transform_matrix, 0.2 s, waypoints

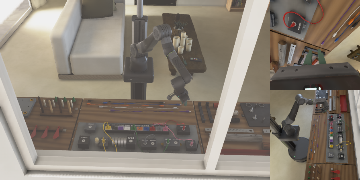R 584 327 183, -20 33 -92, -86 -52 0, 19. Base. Camera 1991 12 1422, -78 -2 -63, -3 100 0
matrix: 0.476 -0.857 -0.197 0.584 -0.791 -0.515 0.331 0.327 -0.385 -0.002 -0.923 0.183; gripper: 0.019
base: 0.000 0.000 0.000

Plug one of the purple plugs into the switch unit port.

matrix: 0.362 -0.910 -0.201 0.556 -0.792 -0.414 0.448 0.322 -0.491 -0.003 -0.871 0.170
